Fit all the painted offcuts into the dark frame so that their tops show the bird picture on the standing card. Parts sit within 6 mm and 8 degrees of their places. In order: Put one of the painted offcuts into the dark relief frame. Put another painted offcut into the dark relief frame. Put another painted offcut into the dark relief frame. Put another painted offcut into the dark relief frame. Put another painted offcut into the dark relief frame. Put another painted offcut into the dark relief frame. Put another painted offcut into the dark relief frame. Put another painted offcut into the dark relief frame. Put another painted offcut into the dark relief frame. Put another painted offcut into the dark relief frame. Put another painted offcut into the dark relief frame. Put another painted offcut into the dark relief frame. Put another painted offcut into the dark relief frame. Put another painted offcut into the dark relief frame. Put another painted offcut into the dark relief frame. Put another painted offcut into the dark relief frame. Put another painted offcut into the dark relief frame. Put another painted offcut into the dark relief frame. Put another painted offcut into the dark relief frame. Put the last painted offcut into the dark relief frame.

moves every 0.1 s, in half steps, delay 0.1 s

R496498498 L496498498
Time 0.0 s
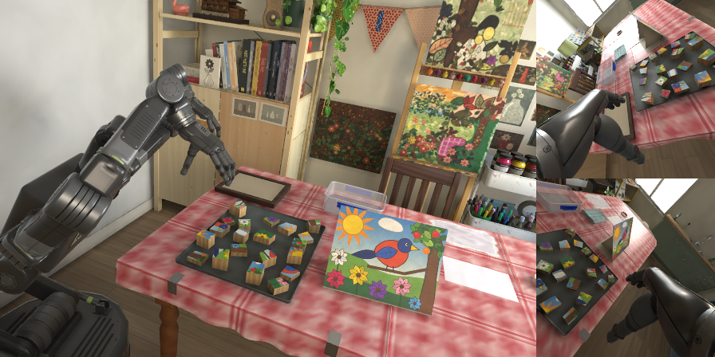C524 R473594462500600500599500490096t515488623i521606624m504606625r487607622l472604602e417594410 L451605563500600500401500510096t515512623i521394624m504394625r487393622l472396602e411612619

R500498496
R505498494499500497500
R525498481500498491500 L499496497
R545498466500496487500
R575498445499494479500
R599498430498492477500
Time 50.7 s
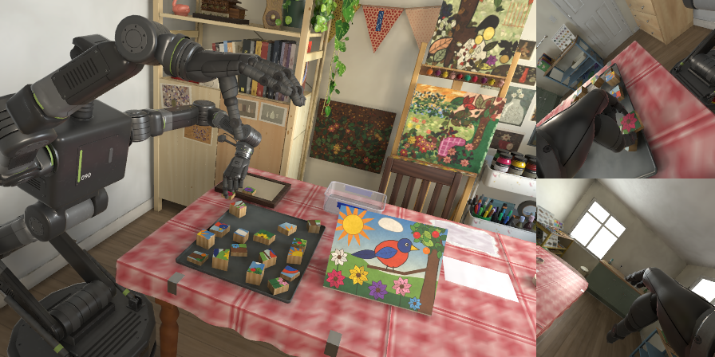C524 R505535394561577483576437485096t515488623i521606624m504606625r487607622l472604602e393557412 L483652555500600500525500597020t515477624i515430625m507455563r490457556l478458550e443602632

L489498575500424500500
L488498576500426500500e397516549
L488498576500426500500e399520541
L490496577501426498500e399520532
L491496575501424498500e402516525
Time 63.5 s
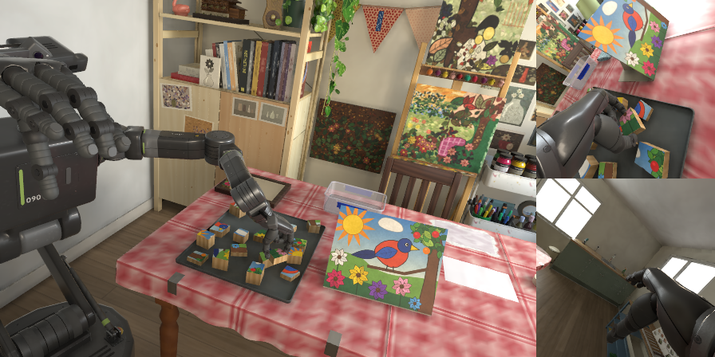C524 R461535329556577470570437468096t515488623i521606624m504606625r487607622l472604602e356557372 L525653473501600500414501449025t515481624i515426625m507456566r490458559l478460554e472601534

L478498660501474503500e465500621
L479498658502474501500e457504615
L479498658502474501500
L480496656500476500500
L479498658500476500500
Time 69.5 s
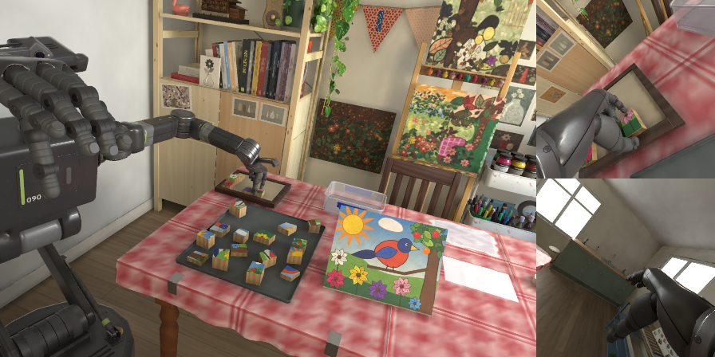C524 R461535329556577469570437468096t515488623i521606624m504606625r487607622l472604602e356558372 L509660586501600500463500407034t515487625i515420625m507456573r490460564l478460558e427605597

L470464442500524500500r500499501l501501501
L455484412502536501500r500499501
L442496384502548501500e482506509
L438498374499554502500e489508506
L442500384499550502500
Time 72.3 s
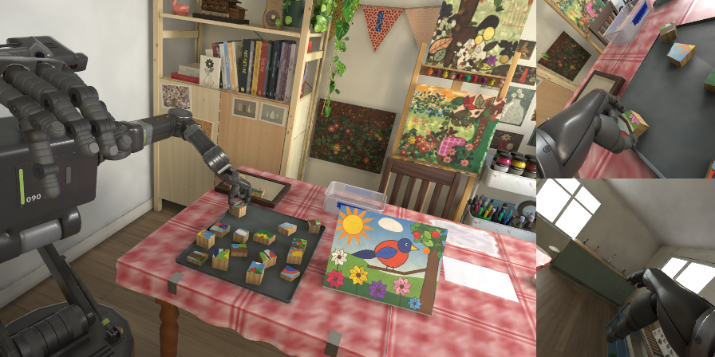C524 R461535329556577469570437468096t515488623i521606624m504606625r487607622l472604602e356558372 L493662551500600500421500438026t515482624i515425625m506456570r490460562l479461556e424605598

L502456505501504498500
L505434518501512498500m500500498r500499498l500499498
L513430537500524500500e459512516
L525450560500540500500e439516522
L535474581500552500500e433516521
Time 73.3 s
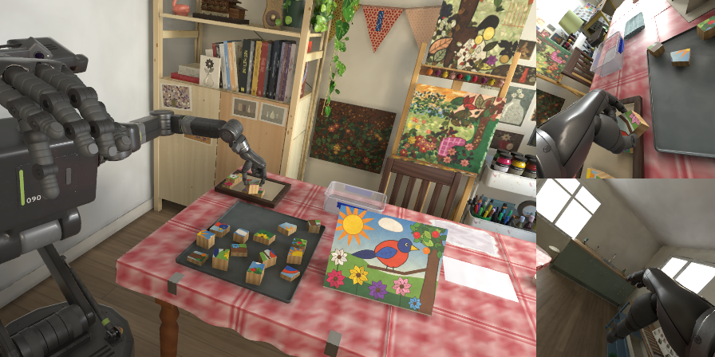C524 R461535329556577469570437468096t515488623i521606624m504606625r487607622l472604602e357558372 L505649578499600500400499496026t515482624i515425626m506456566r490459559l479459554e407609603

L542500595499560497500
L533506575501550498500
L522510552503536499500
L512510530502522496500
L502508514501510498500
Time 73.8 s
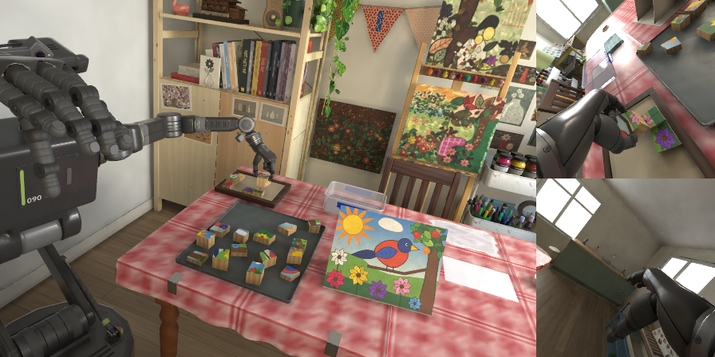C524 R461535329556577469570437468096t515488623i521606624m504606625r487607622l472604602e357558372 L513651596500600500407500536026t515482624i515425626m506456566r490459559l479459554e414609601

L498502504501504498500
hold
hold
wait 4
L497498501
L497500501498498499500
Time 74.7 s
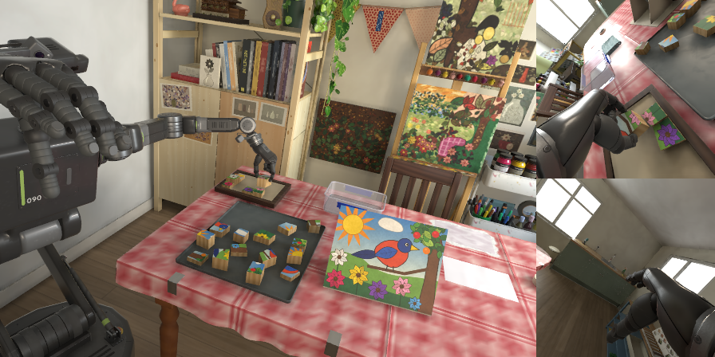C524 R461535329556577469570437468096t515488623i521606624m504606625r487607622l472604602e357558372 L514652597500600500408500539026t515482624i515425626m506456566r490459559l479459554e416610601

L497508501
L497514501
L497520501
L497520501e500512500
L496518498
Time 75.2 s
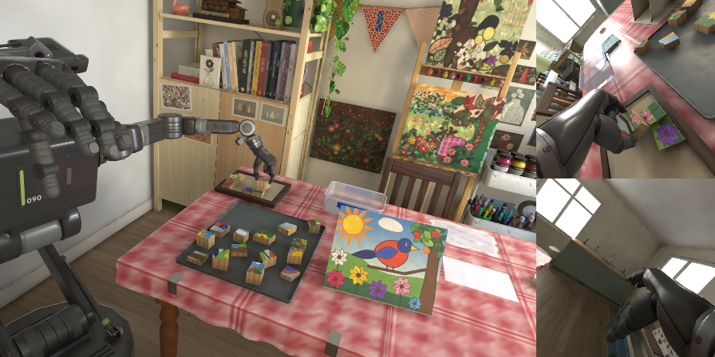C524 R461535329556577469570437468096t515488623i521606624m504606625r487607622l472604602e357558372 L514655597501600499408501538026t515482624i515425626m506456566r490459559l479459554e415610601

L497514496
L496512498
L498506499
hold
hold
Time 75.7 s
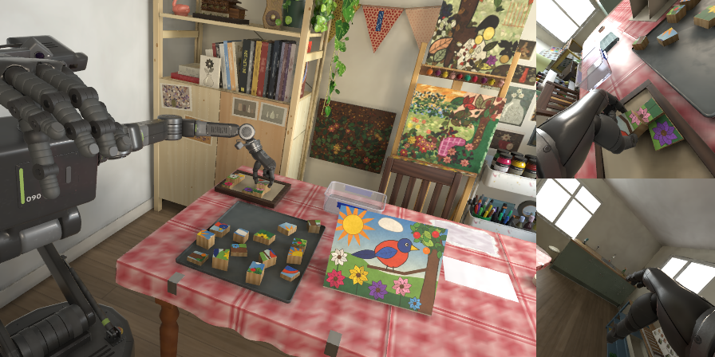C524 R461535329556577470570437468096t515488623i521606624m504606625r487607622l472604602e356558372 L514659597501600499408501538026t515482624i515425626m506456566r490459559l479459554e415612601

Lt500496500i500504499
Lt500499500i500502500
Lt500501500i500499500
Lt500501500i500498500
Lt500502500i500498500
Lt500502500i500497500
Lt500504500i500497500
Lt500502500i500497500m500500503r500500502l500500502
Lm500500505r500500503l500502503
Lm500500506r500500504
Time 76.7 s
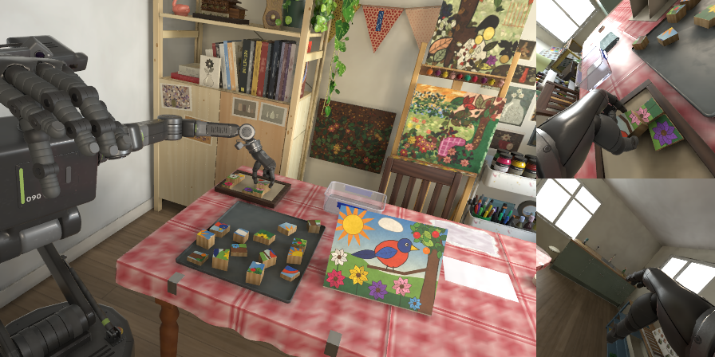C524 R461535329556577469570437468096t515488623i521606624m504606625r487607622l472604602e356558372 L514659597501600499408501538033t515486624i515421625m506456567r490459559l479459554e415612601

Lm500500505r500499503l501502503
L496482498r500500502l500500502
L497468496r500500502l501500502
L500454487m500500501
L507454472i500501500r500501502l500500501
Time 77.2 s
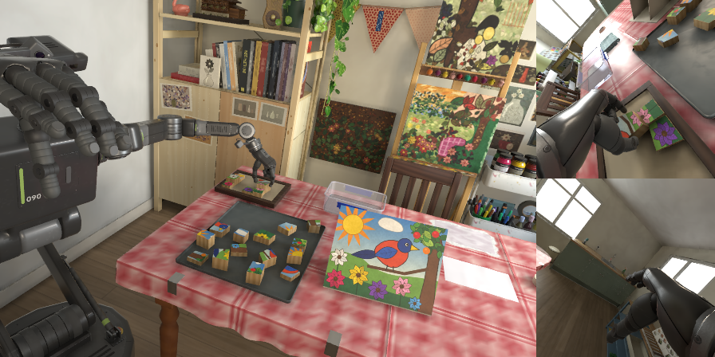C524 R461535329556577469570437468096t515488623i521606624m504606625r487607622l472604602e356558372 L514657597501600499408501538033t515486624i515420626m506456574r490459564l479461558e415611601

L513466440500498500500t500495500i500505500m500500499r500501500
L521482408500496500500t500499500i500502500m500500501r500501501l500500501
L527494378502494501500t500495500i500504500m500500499r499500500l500499500
L533496359500492500500t500501500i500498500m500500501r500500501
L537496347500492500500
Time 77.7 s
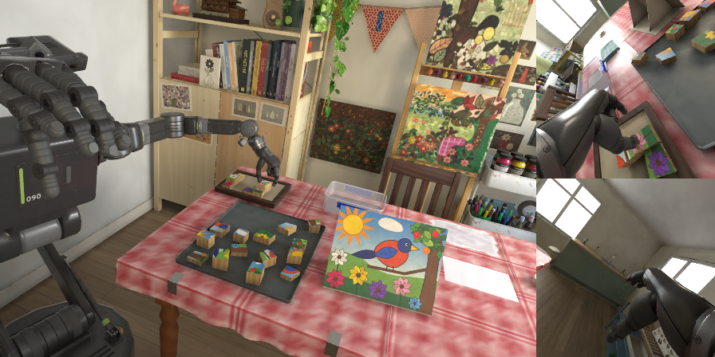C524 R461535329556577469570437468096t515488623i521606624m504606625r487607622l472604602e356558372 L518651582500600500407500536029t515484624i515423626m506456574r490460566l479461559e419608600

L536496344500492500500i500498500l501500500
L536496344500492500500
L535496346498492499500
L536496344498492499500
L535496346498492499500
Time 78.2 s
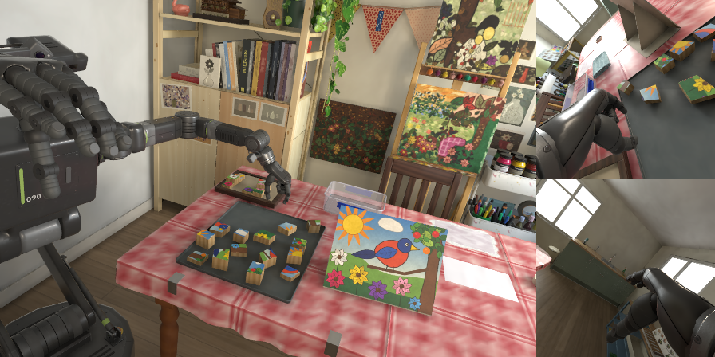C524 R461535329556577469570437468096t515488623i521606624m504606625r487607622l472604602e356558372 L527651546500600500405500530031t515485624i515421626m506456574r490460566l479461559e436604592

L536496344500492500500
L536494344501490498500e589484405
L535494346501492498500e586482392
L533496354499492497500e577482388
L528510374498494499500
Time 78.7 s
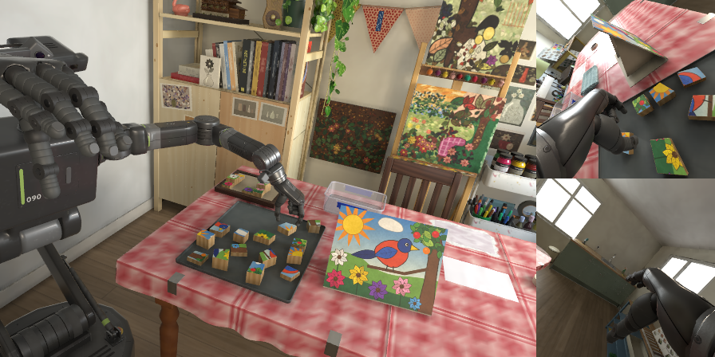C524 R461535329556577469570437468096t515488623i521606624m504606625r487607622l472604602e356558372 L536650510500600500403500523031t515485624i515421626m506456574r490460566l479461559e457601572

L520522401500494500500
L512526437
L505520465
L501510487
L499502497499500497500
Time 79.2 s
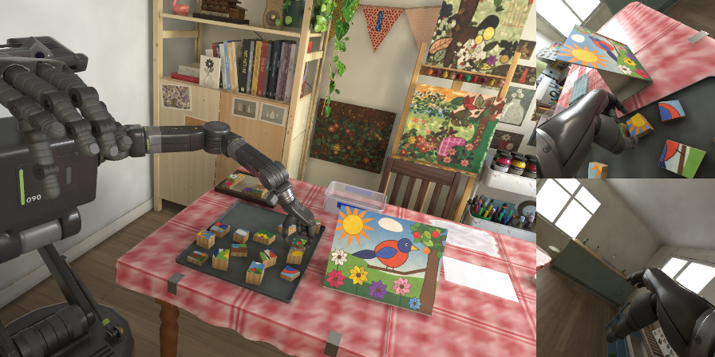C524 R461535329556577469570437468096t515488623i521606624m504606625r487607622l472604602e356557372 L542655489499600500402499520031t515485624i515421626m506456574r490460566l479461559e466601555

hold
hold
hold
L498506499
L500514500502498501500
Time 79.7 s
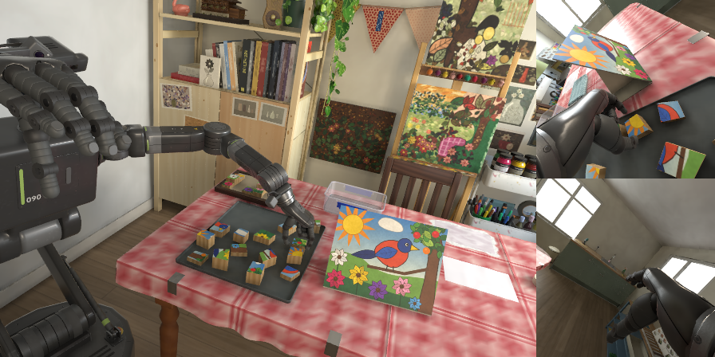C524 R461535329556577469570437468096t515488623i521606624m504606625r487607622l472604602e356557372 L542656488500600500402501520031t515485624i515421626m506456574r490460566l479461559e466601554

L500526500
L498530499
L496530500
L497522501t500497500i500503500
L497516501t500495500i500505500
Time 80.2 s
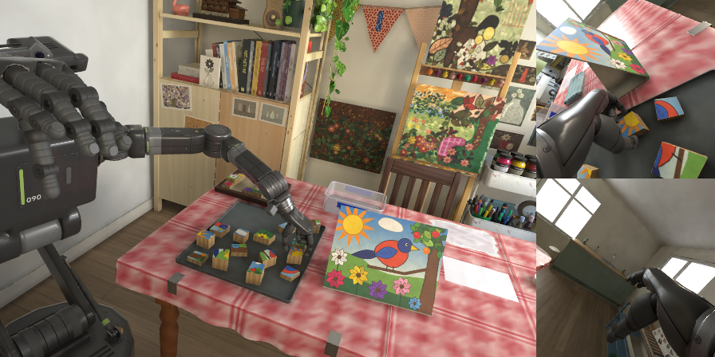C524 R461535329556577470570437468096t515488623i521606624m504606625r487607622l472604602e356557372 L542662488500600500402500519031t515485624i515421626m506456574r490460566l479461559e467603553

L497510501t500495500i500505500
Lt500495500i500506500
L498498499t500501500i500501500
Lt500496499i500506499m500500499r500500499
Lt501491498i501510498m500500497r500500497l500500498
Lt501486497i501513497
Lt501487498m500500497r500500497l500500497
